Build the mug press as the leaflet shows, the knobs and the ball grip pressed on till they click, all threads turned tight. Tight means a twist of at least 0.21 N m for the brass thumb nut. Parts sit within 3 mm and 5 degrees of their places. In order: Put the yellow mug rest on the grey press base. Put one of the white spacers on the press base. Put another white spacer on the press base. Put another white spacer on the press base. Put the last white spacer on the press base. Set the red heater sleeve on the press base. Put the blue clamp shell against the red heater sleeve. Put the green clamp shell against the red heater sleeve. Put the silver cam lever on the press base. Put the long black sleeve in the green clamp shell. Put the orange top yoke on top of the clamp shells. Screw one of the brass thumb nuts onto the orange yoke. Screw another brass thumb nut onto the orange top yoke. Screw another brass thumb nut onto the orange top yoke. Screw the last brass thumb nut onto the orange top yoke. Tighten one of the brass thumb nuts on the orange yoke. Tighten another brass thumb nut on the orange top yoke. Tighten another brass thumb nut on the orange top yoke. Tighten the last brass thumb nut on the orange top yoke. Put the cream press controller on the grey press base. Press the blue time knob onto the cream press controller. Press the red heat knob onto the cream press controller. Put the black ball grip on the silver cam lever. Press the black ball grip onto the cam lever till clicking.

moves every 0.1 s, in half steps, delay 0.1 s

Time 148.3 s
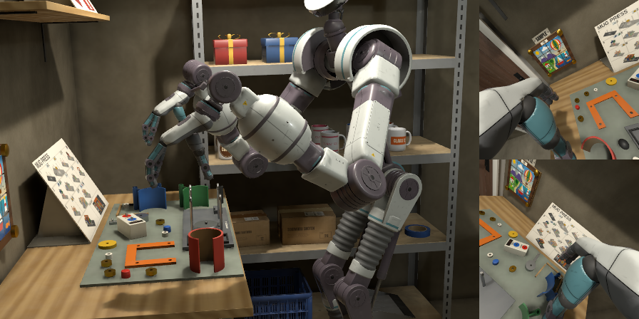C513 R437590743500600500404500473119t521486652i530630654m506630655e508625803 L461589604500600500596500527119t521513652i530370654m506370654e576603618

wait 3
R500500502 L500500502 B500502499
R497500504 L499500504
R497500504 L499500504 B500503499
R497500504 L499500504 B499504499
R497500506 L499500506 B499505499
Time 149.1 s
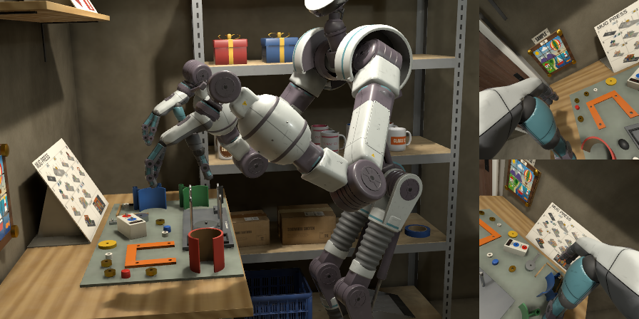C513 R436590744500600500404500473119t521486652i530630654m506630655e508625803 L460589604500600500596500527119t521514652i530370654m506370654e576603617

R497500506500498500500 L501500506500498500500 B499506498
R497500506 L501500506 B499506498
R495500507 L499500508 B499507497
R494500509 L498500510 B500508498
R492500511 L500500512 B500509497
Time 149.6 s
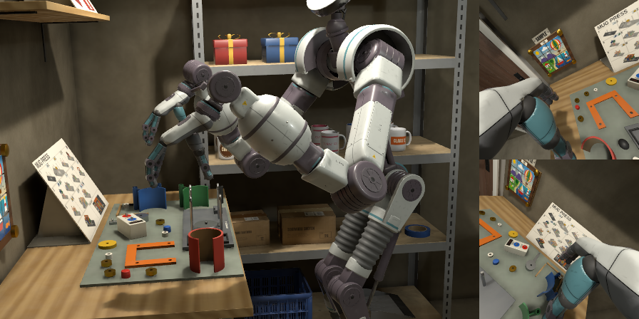C513 R437590744500600500404500473119t521486652i530630654m506630655e510625801 L460589604500600500596500527119t521513652i530370654m506370654e576604615

R492500509500498500500 L500502510500498500500 B499509497
R492500511 L500502512 B498509497
R494500513 L500498514 B499510497
R493500515 L499498516 B499511496
R492502513500498500500 L498500514500498500500 B499512496
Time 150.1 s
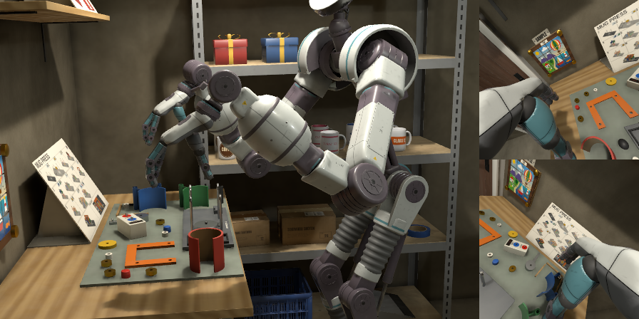C513 R437590744500600500404500473119t521486652i530630654m506630655e512624800 L461589604499600499596501527119t521514652i530370654m506370654e575605611

R490500513 L498502514 B498512496
R492500513500498500500 L498500514500498500500 B498513496
R491498515 L499500518 B499513496
R491500517500498500500 L499500518500498500500 B499514496
R487500516 L497500518 B499515495
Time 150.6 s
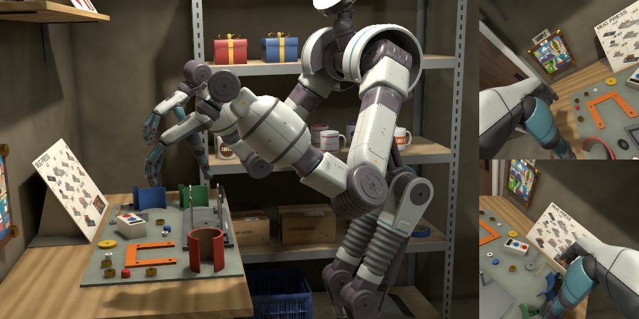C513 R437590744500600500404500473119t521486652i530630654m506630655e514624797 L460589604499600499596501527119t521514652i530370654m506370654e575606607

R487502516500498500500 L497500518 B498515495
R489500516 L499500518500498500500 B498515495
R491500519500498500500 L501500520 B498516495
R490500521500498500500 L500500522500498500500 B498516494
R487500518 L499500520 B498517494
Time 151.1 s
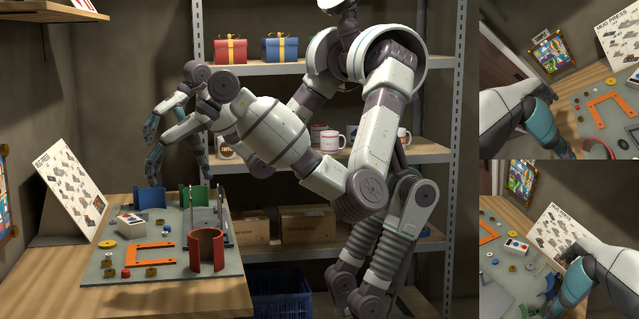C513 R437590744500600500404500473119t521486652i530630654m506630655e517624795 L460589605499600499596501527119t521514652i530370654m506370654e574607603

R487500518500498500500 L497502520500498500500 B498517495
R487500518 L497500520500496500500 B498517495
R489500518500498500500 L499500520 B498517494
R488500522500498500500 L498498524 B498518494
R488500522500496500500 L498500524500498500500 B498518494
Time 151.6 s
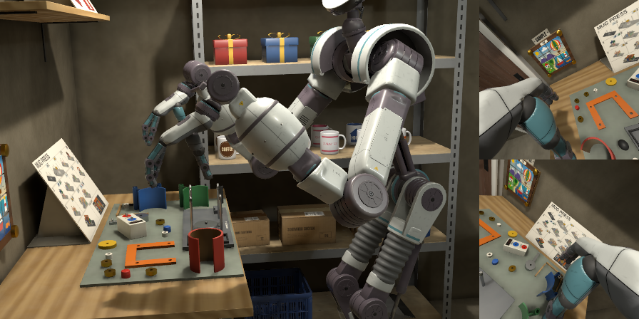C513 R437590745500600500404500473119t521486652i530630654m506630655e522622791 L460589605499600499596501527119t521513652i530370654m506370654e572608596

R487500520 L498502522 B498518494
R487500518 L498502522 B498518494
R487500520500498502500 L498500524500498500500 B498519494
R486500522 L498500524500496500500 B498519494
R488500522500498500500 L498500522 B498518494
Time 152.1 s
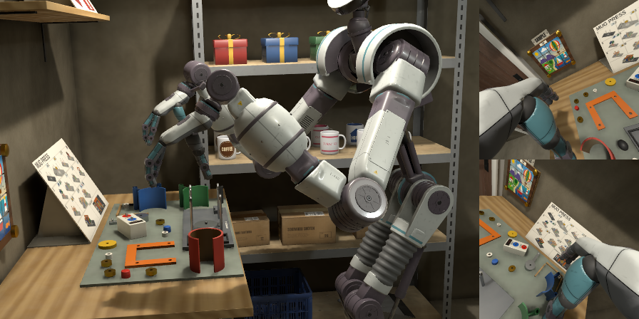C513 R437590744500600500404500473119t521486652i530630654m506630655e524622788 L460589605499600499596501527119t521513652i530370654m506370654e570609591

R489500520500498500500 L498500522 B498518494
R486502522500496500500 L498500524500498498500 B498518494
R486502522 L498500524 B498519494
R487498520500498500500 L498500522500498500500 B498519494
R487498518 L498500522500498500500 B498518494
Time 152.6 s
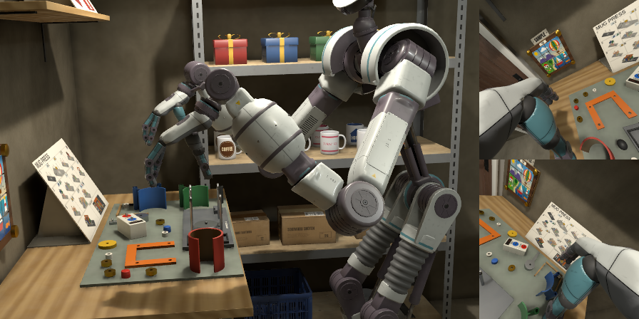C513 R437590745500600500404500473119t521486652i530630654m506630655e529620784 L460589605500600499596500527119t521513652i530370654m506370654e567610585

R487500520502498500500 L499500520500498500500 B498518494
R488502522 L498498522500498500500 B498518494
R488500522500498500500 L498500524500498500500 B499518494
R489498518 L498500522500498500500 B499517495
R487500518500498500500 L498502522500498500500 B498517495
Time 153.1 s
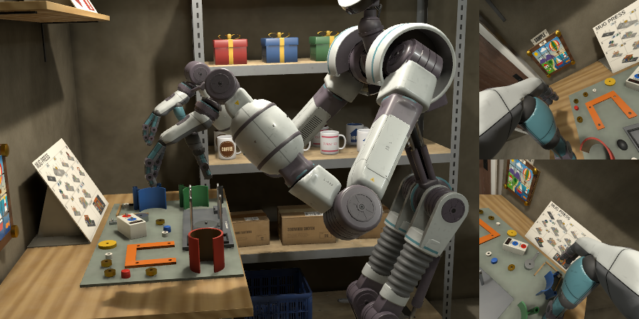C513 R437590745500600500404500473119t521486652i530630654m506630655e532619780 L460589605500600499596500527119t521513652i530370654m506370654e564610580

R487502518500498500500 L499502520500498500500 B498516495
R489498520 L499500520500498500500 B498516494
R489498518500498502500 L499498520500498500500 B498516495
R489502518500496500500 L499500520500498500500 B498516495
R489502516 L499500518500498500500 B499515495
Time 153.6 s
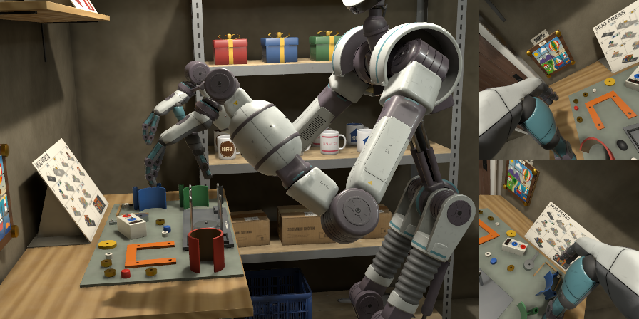C513 R437590745500600500404500473119t521486652i530630654m506630655e534618777 L460589606500600499596500527119t521513652i530370654m506370654e563611576

R489500516 L497500518 B499515495
R489500516 L497500518500498500500 B498514495
R491502517500498500500 L499500518 B498513496
R493498515 L501498516500498500500 B498513496
R493500515 L499500516 B499513496
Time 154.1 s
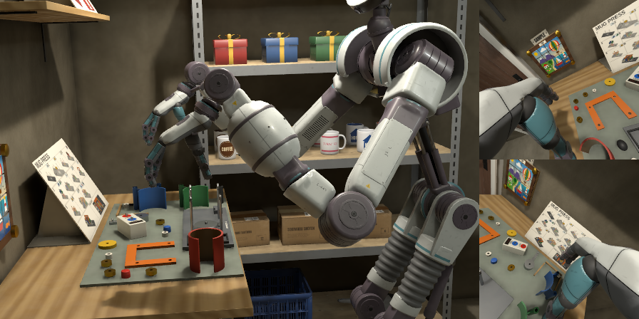C513 R437590746500600500404501473119t521486652i530630654m506630655e537616772 L460589606500600499596501527119t521514652i530370654m506370654e560612572

R490500513500498500500 L498500514500498500500 B499512496
R490500513 L498500514 B499511496
R492500513 L498500514 B499510496
R494500513 L500500514500498500500 B499510497
R494500511500498502500 L500500512 B499509497
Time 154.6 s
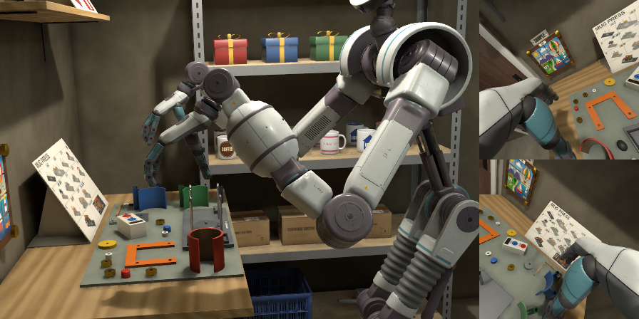C513 R437590746501600500404501474119t521486652i530630654m506630655e539615770 L460589606500600499596501527119t521513652i530370654m506370654e558612570

R494500509 L500500510 B499509497
R495500507 L499502508 B499508497
R495500507 L498500510 B499507498
R495500507 L499500508 B499506498
R497500508 L501500508500498500500 B499506498
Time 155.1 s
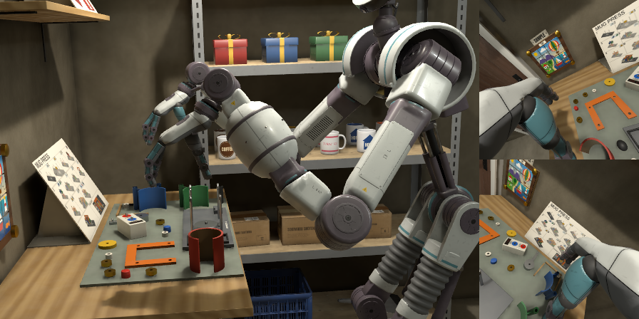C513 R437590746500600500404500474119t521486652i530630654m506630655e540614768 L460589606500600499596501526119t521513652i530370654m506370654e557612568

R497500508500498500500 L501500508 B500505498
R497500506 B500504499
L499500504 B500503499
R497502504 B499503499
L499500504
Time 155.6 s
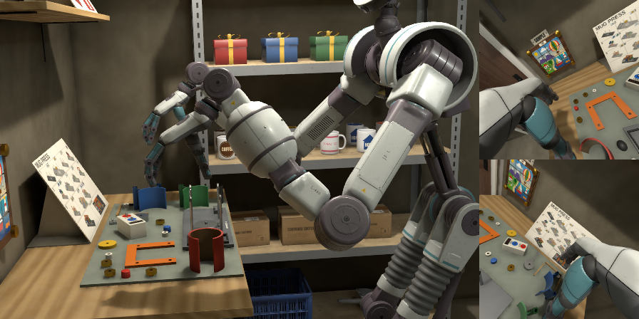C513 R437590746500600500404500473119t521486652i530630654m506630655e541614767 L460589606500600499596500527119t521513652i530370654m506370654e556612567

hold
hold
hold
R498498500 L500498500
R500480500500500502500e503478521 L500482500500500502500e498492512
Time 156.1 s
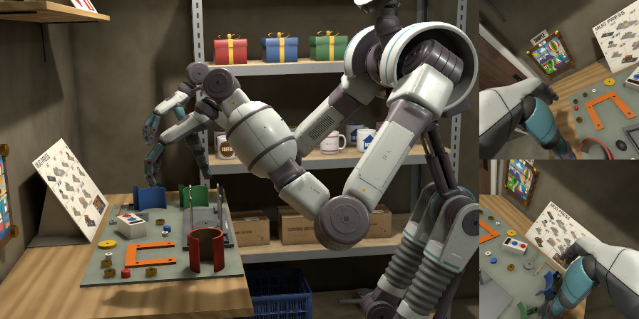C513 R437590746500600500404500473119t521486652i530630654m506630655e541614767 L460589606500600499596501527119t521513652i530370654m506370654e556612567

R500456500e511448542 L500458500e502476527
R502440502499500504500e518422550 L500440500499500504500e507458534
R502450502e525420545 L502450500e517456533
R502482500500500498500e528438541 L502480500500500498500e521472532
R500510498499500496500e522464536 L500508500501500496500e517496531
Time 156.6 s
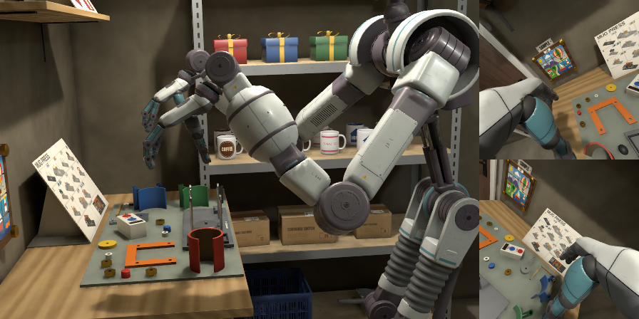C513 R437578746498600501404498473119t521486652i530630654m506630655e545597777 L460577606498600500596502527119t521514652i530370654m506370654e558604575

R500522498e514490525 L498520500e509510520
R498514500 L498514500498500498500e501510508
hold
R500490500
hold
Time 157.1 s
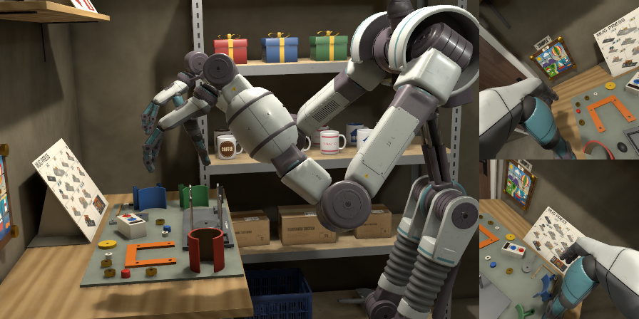C513 R436581746500600500404500473119t521486652i530630654m506630655e547595781 L459580606500600499596501527119t521513652i530370654m506370654e559605577

hold
Ri501500500m501500500
Ri503500500m502500500
Ri503500500m503500500
hold
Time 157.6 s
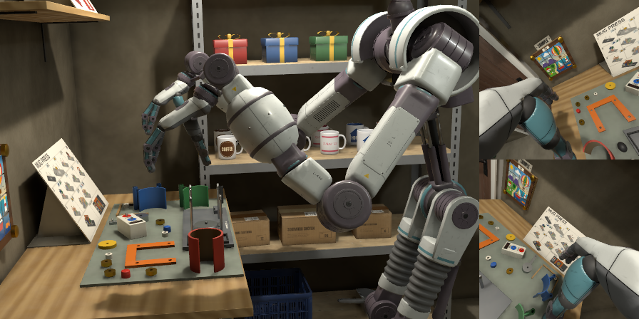C513 R437581746500600500404500473119t521486652i532629654m507630655e547596781 L460580606500600499596501527119t521514652i530370654m506370654e559605577

hold
hold
hold
R491496503500514500500t500501500i501496501m500499500
R485494504500528500500t500504501i501493501m500495500
R479496503500534502500t500507501i500490501m500492500
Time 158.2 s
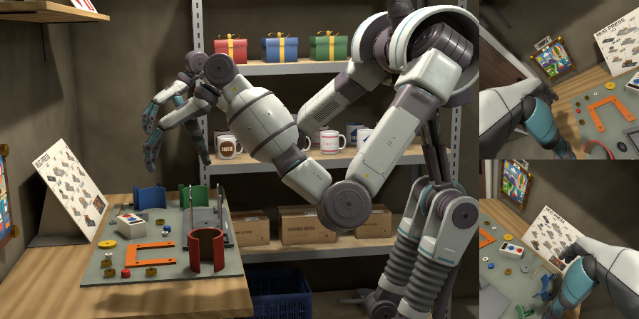C513 R435580746500600500402500483118t521488652i534625655m509629654e546596779 L460580606500600499596501527119t521514652i530370654m506370654e559605577

R479500503502536502500t500509501i500490500m500490500 L500500500
R479504505502538502500t500510501i500490500m500490500
R479506505502538502500t500510500i500490500m500490500
R479510505502536502500t500511500i500490500m500489500
R477512504501536504500t500510500i500490500m500489500
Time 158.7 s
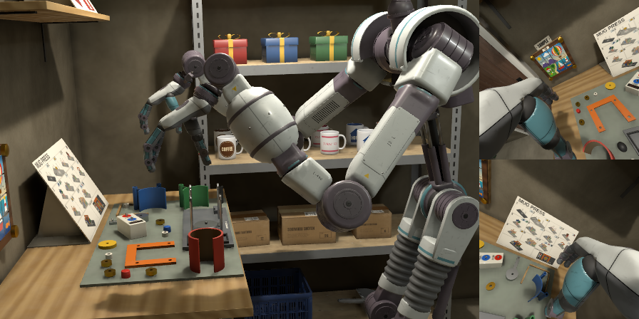C513 R430582748498600500401498515086t522504653i534608655m509612654e543596774 L460580606500600499596501527119t521514652i530370654m506370654e559605577

R477514504501536504500t500510500i500490500m500489500
R479518503502536502500t500510500i500489500m500489500
R479520505502536502500t500510500i500489500m500489500
R479524503502538502500t500510500i500489500m500489500
R479526505504538503500t500509500i500489500m500489500
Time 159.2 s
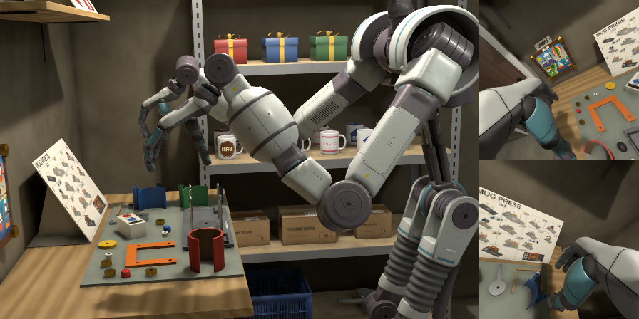C513 R424586749496600501412496547053t522519654i534591655m509594655e540597766 L460580606500600499596501527119t521514652i530370654m506370654e559605577

R477530502504536501500t500509500i500494500m500489500
R477536504504536501500t500510500i500494500m500495500
R479542503502536502500t500510500m500495500
R479552503502536502500t500504499i500495499m500497499
R479560503502536502500t501517495i499489497m500488497
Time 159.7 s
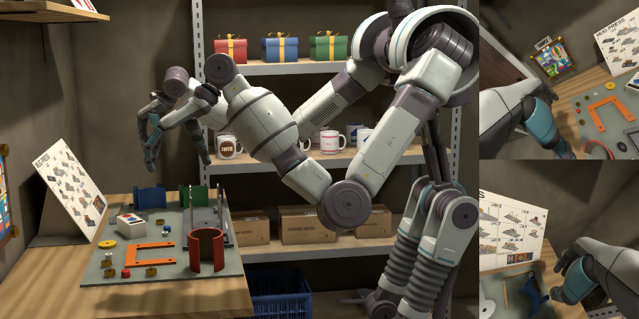C513 R419596750496600504431494573029t522533653i534581655m509583654e537598757 L460580606500600499596501527119t521513652i530370654m506370654e559605577

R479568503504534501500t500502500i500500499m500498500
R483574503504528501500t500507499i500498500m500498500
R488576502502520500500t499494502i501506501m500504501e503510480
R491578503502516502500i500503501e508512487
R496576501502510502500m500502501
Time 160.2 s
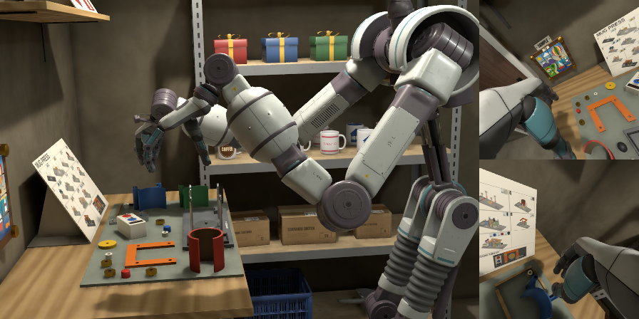C513 R415615751497600507450493586023t521537653i534580654m509580654e537600750 L460580606500600499596501527119t521513652i530370654m506370654e559605577

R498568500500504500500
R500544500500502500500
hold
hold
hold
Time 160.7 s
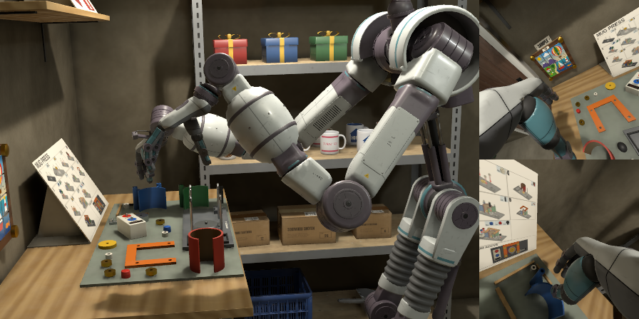C513 R414624751496600507452492588026t521535653i533581655m509581655e538602749 L460580606499600499596501527119t521514652i530370654m506370654e559605577

hold
hold
R502500498
R521494483500498500500
R540492468500494500500
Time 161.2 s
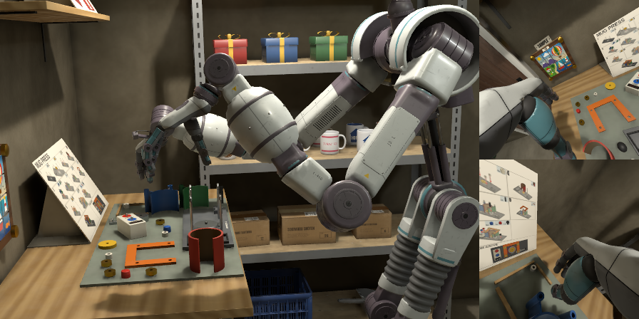C513 R416624750496600507452492587026t521535653i533581655m509581655e540603749 L460580606500600499596501527119t521513652i530370654m506370654e559605577

R549498459500494500500
R546508465500494500500
R528510476
hold
R500500500498500498500
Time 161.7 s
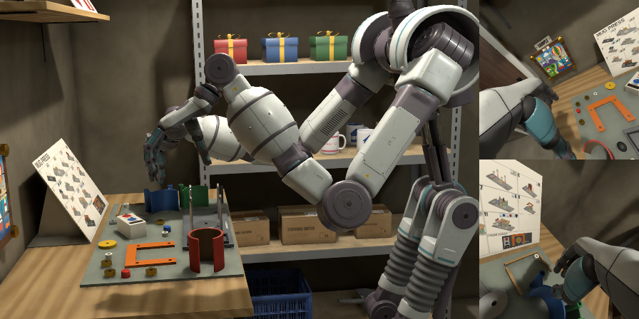C513 R425625743495600507448492585026t521535653i533581655m509581655e546609748 L460580606500600499596501527119t521513652i530370654m506370654e559605577

hold
hold
R507514495
R510528491
R509542493
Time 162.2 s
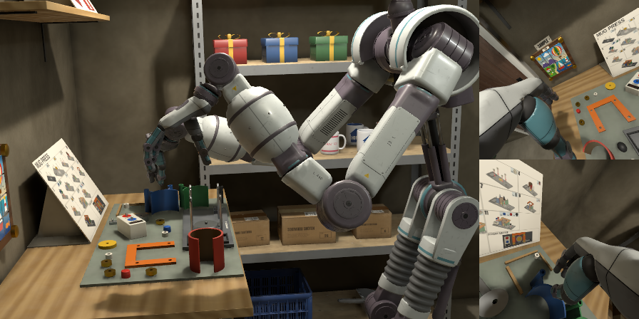C513 R426627742496600506448493585026t521535653i533581655m509581655e547610748 L460580606500600499596501527119t521514652i530370654m506370654e559605577

R502540498e513510504
R500540500
R500534500
R500520498
hold
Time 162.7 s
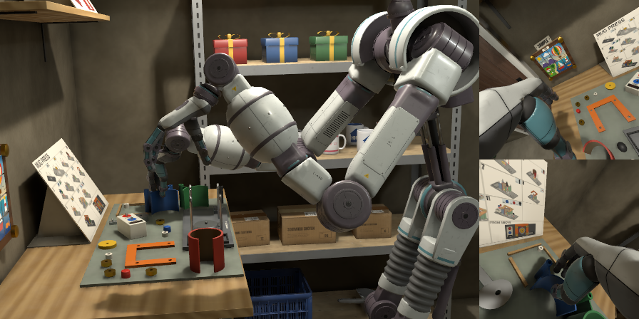C513 R426636742496600506448493585026t521535653i533581655m509581655e550612748 L460580606500600499596501527119t521513652i530370654m506370654e559605577

hold
Rt500502500i500498500m500498500
Rt500505500i500495500m500495500
Rm500495500
Rt500504500i500495500m500495500
Rt500504500i500495500m500495500
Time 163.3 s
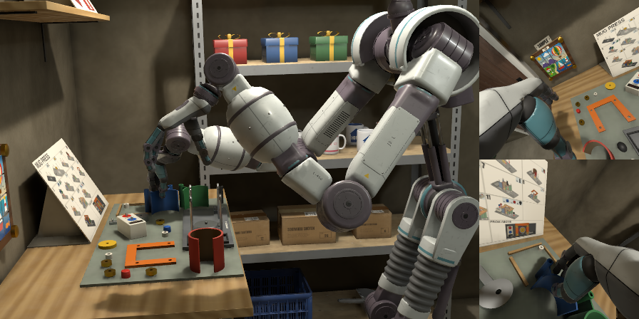C513 R426636742496600506448493585017t521539653i533577655m509576655e550612748 L460580606500600499596501527119t521514652i530370654m506370654e559605577

Rt500504500i500495500m500495500
Rt500504500i500495500m500495500
Rt500504500i500495500m500495500
Rt500504500i500494500m500494500
Rt500504500i500494500m500495500
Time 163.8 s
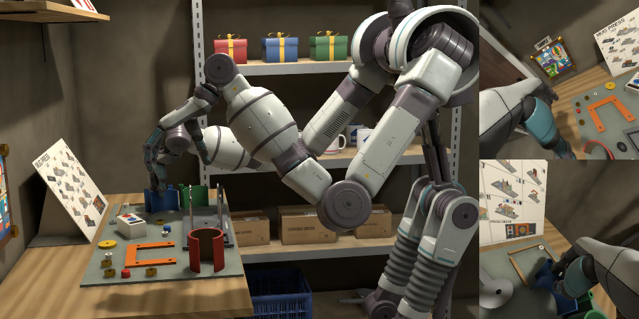C513 R426636742496600506448493585003t522545653i534569655m509569655e550612748 L460580606500600499596501527119t521513652i530370654m506370654e559605577

R500498500500498500500t500504500i500499499m500500499
R500484498500494500500t500502499i500497499m500498499
R500470498500488500500t501509497i499494498m500494497
R501470496500472500500t502515494i498490497m499491496
R501482494500454500500t502518493i497490496m499491496
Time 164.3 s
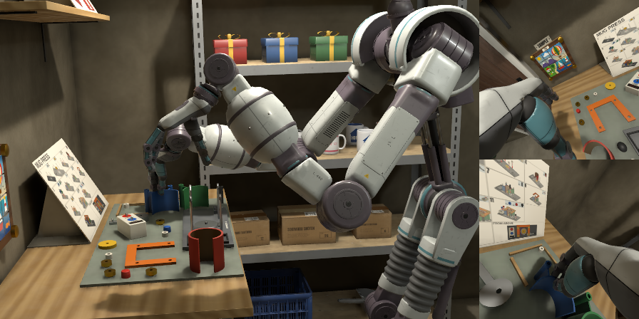C513 R426633741496600506445493583000t522547653i534566655m509566654e550612749 L460580606500600499596501527119t521514652i530370654m506370654e559605577

R503494492500444500500
R504494490500442502500e532500566
R502496490498440502500t502518494
R501496492498440500500
R501496492498440500500
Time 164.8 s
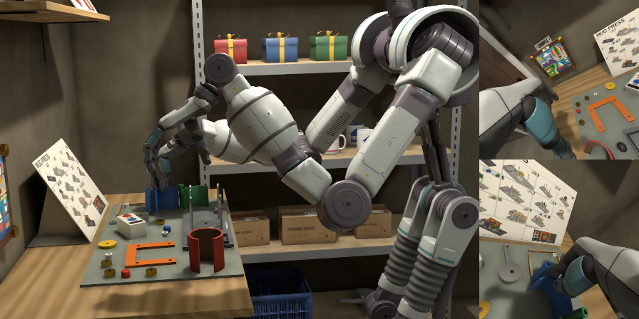C513 R426631739494600505413492549000t521548653i533565655m509564654e556612763 L460580606499600499596501527119t521514652i530370654m506370654e559605577

R501496492498440500500
R501498492498440500500
R503498492498440500500
R502498490498440502500
R501498492498440502500
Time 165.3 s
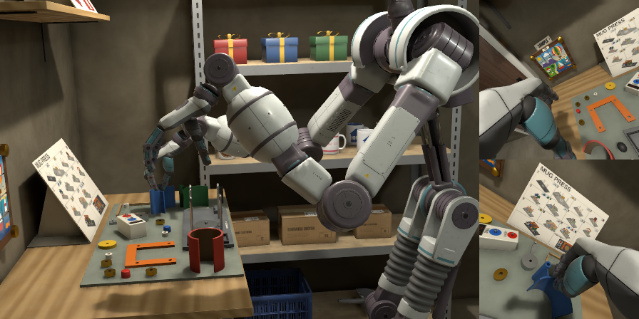C513 R427631737493600502400493499000t521548653i533565655m509564654e559608777 L460580606500600499596501527119t521513652i530370654m506370654e559605577

R501500492498440500500
R499498492498440500500
R499498492496440499500
R499500494496444499500
R499502494498454500500
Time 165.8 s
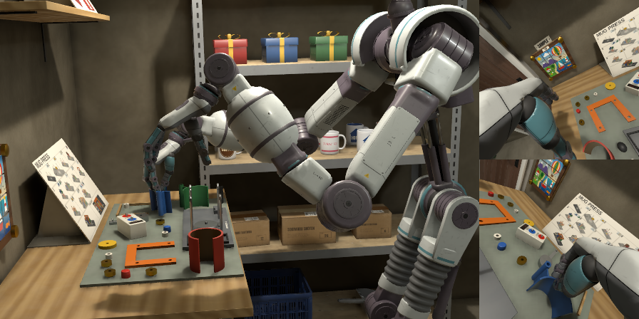C513 R427631734493600497417493444000t521548653i533565655m509564654e555598787 L460580606500600499596501527119t521513652i530370654m506370654e559605577

R499502494500464500500
R500500498500480500500
hold
R500498500498500498500
R500498500
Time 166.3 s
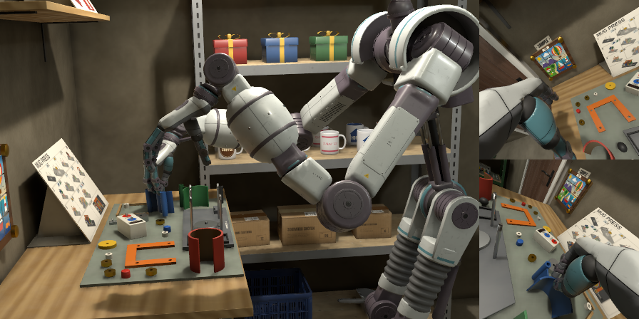C513 R427632733494600496431493428000t521548653i533565655m509564654e552596787 L460580606500600499596501527119t521513652i530370654m506370654e559605577

hold
hold
R502500500503500507500
R502502498506500511500
R504506499505500509500
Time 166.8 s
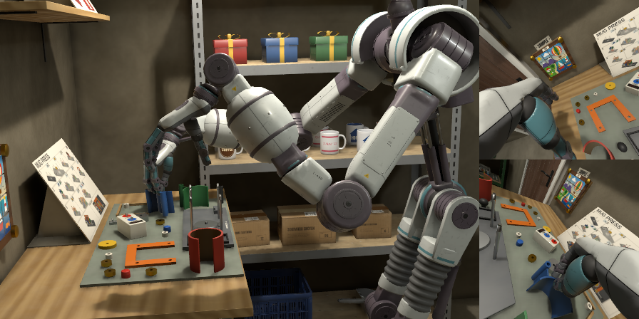C513 R427632733492600497431492428000t521548653i533565655m509564654e553596787 L460580606500600499596501527119t521513652i530370654m506370654e559605577

R502504498503500507500
R500504500
hold
R500500500
hold
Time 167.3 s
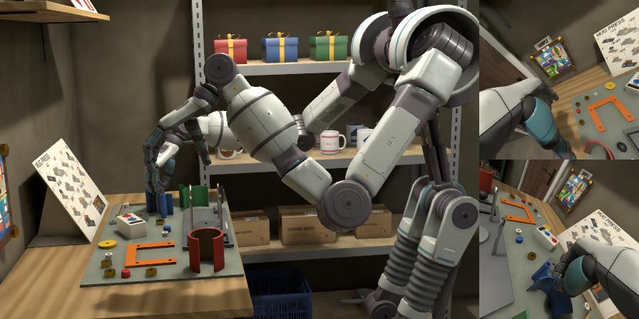C513 R427633733488599499431491428000t521548653i533565655m509564654e555597788 L460580606500600499596501527119t521514652i530370654m506370654e559605577

Rt502514495i499493497m499495497
Rt501505498i500498499m500498499
R500498500t500499500i500501500m500501500
R500496500
R500490500i499501500m500501500
R502472500t500499500m500501500
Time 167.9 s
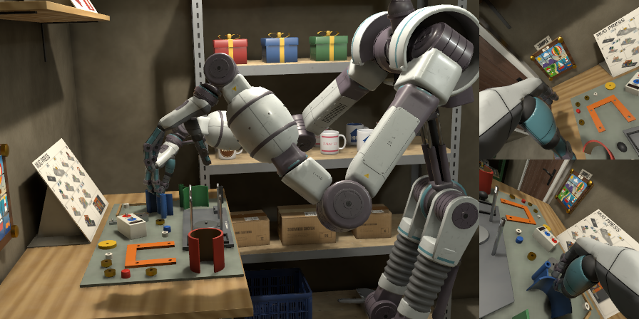C513 R427633733488599499431491428000t521546653i534567655m509566654e555597788 L460580606500600499596501527119t521513652i530370654m506370654e559605577

R500456500t500497500i500503500m500503500
R500464500t500493500i500508500m500509500
Rt500491500i500510500m500511500
hold
Rt500497500
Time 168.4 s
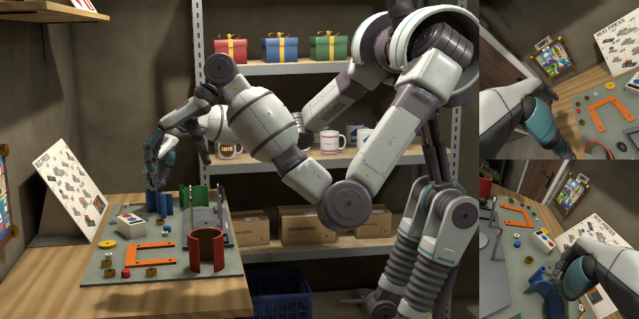C513 R427626733488599499431491428013t521541653i533574655m509574654e554595789 L460580606500600499596501527119t521513652i530370654m506370654e559605577

Ri501502500
Rm500501500
Rt500499501i500503501m500500499
Rt500488502i499515503m499491493
Rt499470503i495532503m498478472
Rt500458500i492541499m499480455
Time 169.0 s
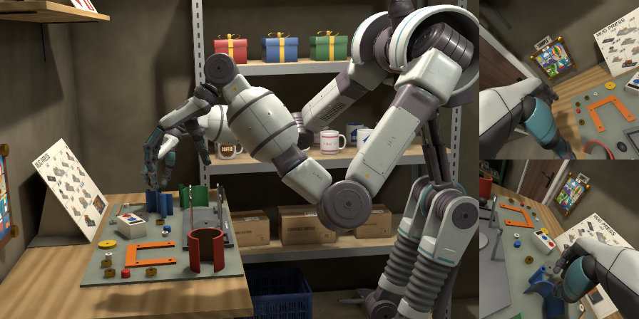C513 R427626733488599499431491428029t521530655i533588657m508572649e554595789 L460580606500600499596501527119t521514652i530370654m506370654e559605577

Rt501462496i493535495m500490454
Ri493519495m501497472
Ri495507497m501498489
Rm501499494
hold
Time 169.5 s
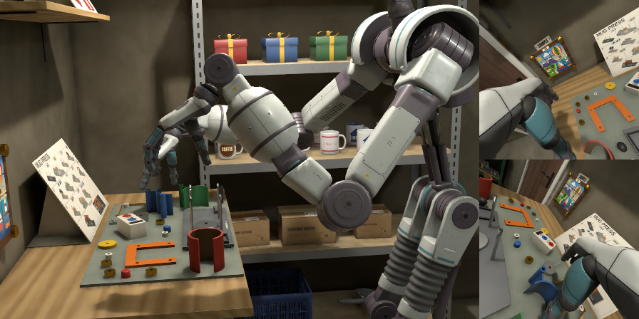C513 R427626733488599499431491428083t522487652i523629653m508554597e554595789 L460580606500600499596501527119t521514652i530370654m506370654e559605577

hold
R489494508503510496500t500505501i500495501
R477490518503520492500t500510502i500489502
R470490523506526491500t500512501i500487501
R470500523506528491500t500512501i500488501
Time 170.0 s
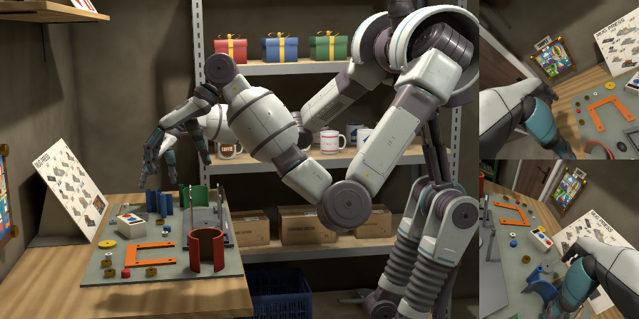C513 R425625734491600500427494432077t522491653i522623654m509554593e552594788 L460580606499600499596501527119t521514652i530370654m506370654e559605577

R470500523506528491500t500511500i500490500
R469502525506528491500t499511500i500490500
R470502523506528491500t500510499i500489495
R470504523504528490500t500510493i501489489
R470504523504528490500t502511486i502490485
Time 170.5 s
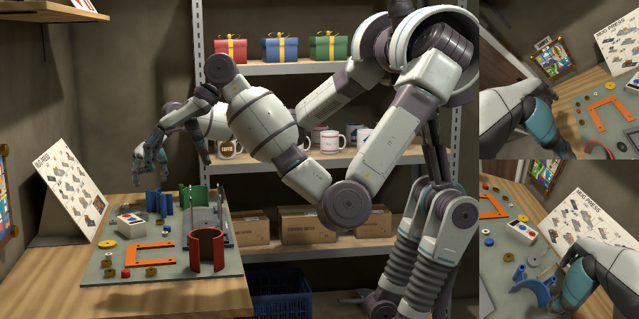C513 R417625741502600506411504455046t522511653i522601652m509554593e544591783 L460580606500600499596501527119t521514652i530370654m506370654e559605577

R469506525504528490500t502509483i503492486
R470510523504528490500t501506487i502492492
R469512525502528490500t500506493i501491497
R469512525502528490500t500508497i500497499
R469514525502528490500t500509499i500497500
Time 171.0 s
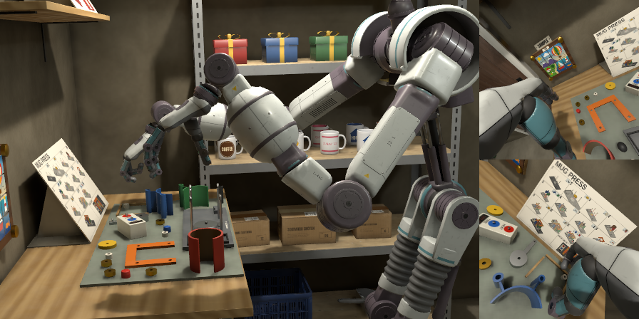C513 R410627747512599505404513476026t524524634i525588636m509554593e537587778 L460580606500600499596501527119t521513652i530370654m506370654e559605577

R469518525501528492500t500498501i500498499m500500499
R469524525501528492500t501500499i501492498m500500497
R469532525500526490500t501500500i500498500m499500500
R471538526500526490500t500504500m500500501
R476548520499520494500t500502499i500501500m500500501
